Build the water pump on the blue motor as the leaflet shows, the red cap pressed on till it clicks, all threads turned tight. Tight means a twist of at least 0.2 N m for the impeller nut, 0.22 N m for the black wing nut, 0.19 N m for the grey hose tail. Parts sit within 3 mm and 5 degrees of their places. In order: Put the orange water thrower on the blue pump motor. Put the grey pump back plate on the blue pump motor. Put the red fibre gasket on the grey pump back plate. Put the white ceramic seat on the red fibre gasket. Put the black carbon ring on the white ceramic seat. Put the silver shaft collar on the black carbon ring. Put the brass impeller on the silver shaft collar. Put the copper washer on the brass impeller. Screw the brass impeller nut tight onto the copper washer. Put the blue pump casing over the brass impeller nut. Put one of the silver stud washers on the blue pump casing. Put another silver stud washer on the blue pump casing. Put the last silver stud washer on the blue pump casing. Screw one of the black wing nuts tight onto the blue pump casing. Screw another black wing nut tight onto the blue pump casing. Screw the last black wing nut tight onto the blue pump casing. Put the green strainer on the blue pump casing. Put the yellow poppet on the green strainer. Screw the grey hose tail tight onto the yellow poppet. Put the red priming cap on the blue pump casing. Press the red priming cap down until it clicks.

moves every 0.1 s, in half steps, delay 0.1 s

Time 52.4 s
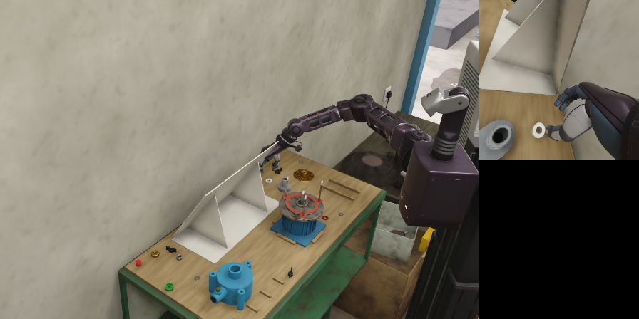C534 R542792675497600499403497477036t512515604i520564605m505563605r491534555l482533550e626722678

hold
R508516501
R513536507
R513550508
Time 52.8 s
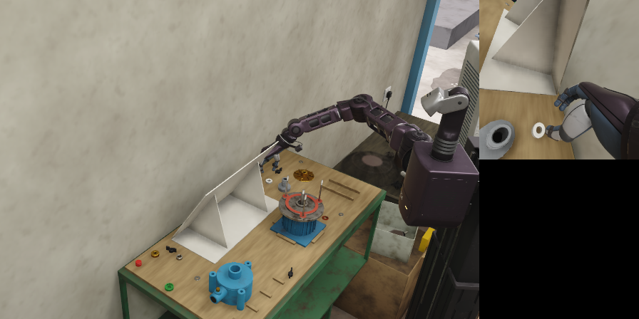C534 R543793675497600499403497477036t512515604i520564605m505563605r491534555l482533550e626722678

R509550504
R506542499
R503532496
R501518496
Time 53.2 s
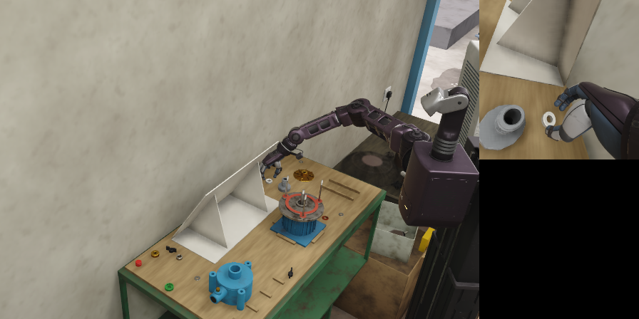C534 R544802677497600499403497477036t512515604i520564605m505563605r491534555l482533550e625727678

R500510498t500505500i500496500m500495500
hold
R500500498i500496500
Rt500503500i500496500m500495500
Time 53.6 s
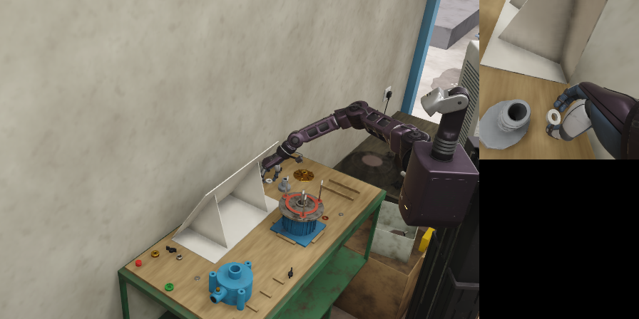C534 R544805677497600499403497477029t512519604i520561605m505560605r491534555l482533550e624729677

Rt500503500
Rt500503500i500496500m500495500
R503498496500500498500t500499500i500496500m500501500
Rm500501500
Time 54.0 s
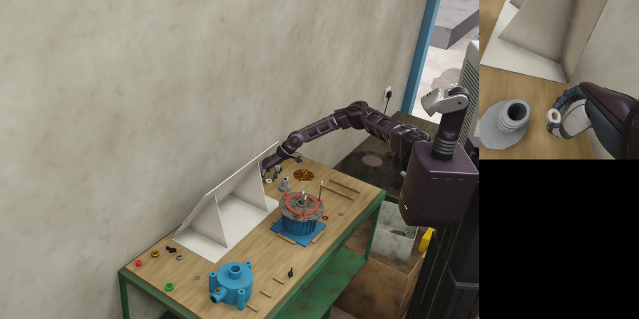C534 R544805677497600499403497477023t513521604i520557605m505556605r491534555l482533550e624729677

Rt501505499i500501500m500498499
Rt501511498i500499500m500495499r500500498l500500498
Rt501507499i499500500m500497499
Rt500506499i499497499m500497499r500500497l500500498
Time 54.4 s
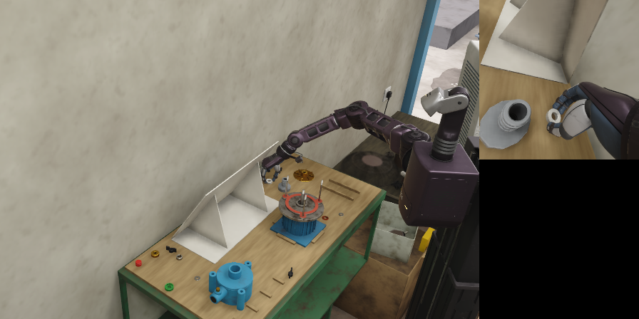C534 R544805677498600499403498477022t513522604i520556605m505555605r491534555l482533549e624729677

R500486498t500507499i499496499m500495499l500500498
R500464498r500500498
R503434494t500509498i500496499r500500498l501501498
R506408491r500500498e530456516
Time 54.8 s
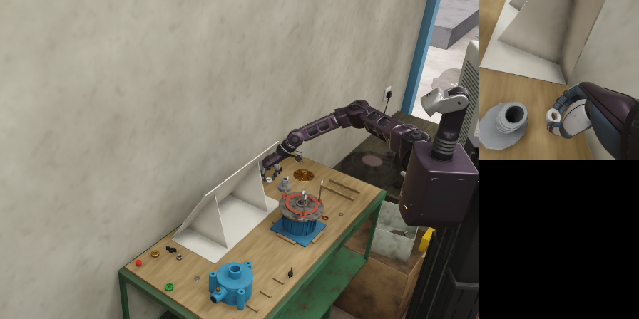C534 R544803677498600499403498477021t513522605i519556605m505555605r492534552l482533546e625727678

R511390484500498500500i500496499m500495498r500500498l500501498e538456515
R517386475500496500500t501510498r500500498e544464512
R522388468500496500500t501511497i499495498m499494497r500501498l500500498
R523392464500496500500t501512497i499495499l500501498
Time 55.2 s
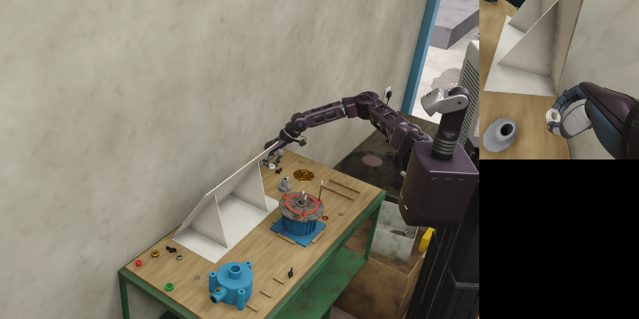C534 R546783675498600500403497476021t513522604i520556605m506555605r492534549l482535544e632719681

R524392460500494500500r500501499
R526394458500494500500r500501499
R530400451500492500500
R535406442498492498500
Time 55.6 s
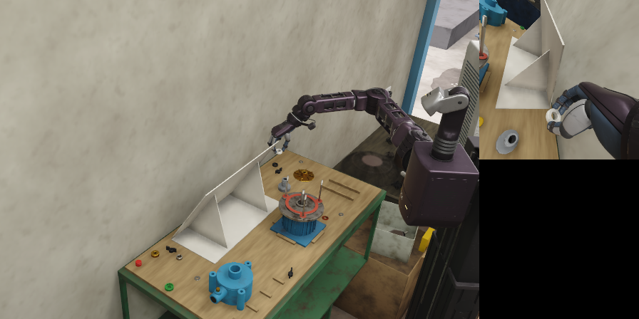C534 R551761667497600500404497473020t513522604i520556605m505554605r492535548l482535542e640716682

R543422425498488498500
R549448412500486500500
R551476400500484500500
R550500395498482500500
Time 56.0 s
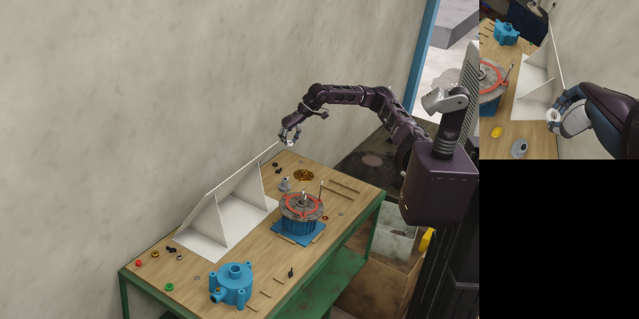C534 R559746654497600500406497466019t513523604i520556605m505554604r492535547l482535542e644715683

R545516392498480498500
R541524390498478498500i499494498m500496499r500501499
R531530390498476498500e472486495
R521536388498474500500e455476490
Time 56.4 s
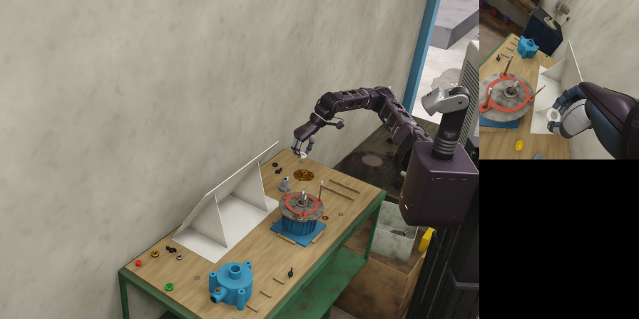C534 R569747633497600500411497454019t513523604i520556605m505554605r492535547l482535542e643715683

R505536397498472500500
R492534411498474500500
R482530432500478500500
R483524448500482500500
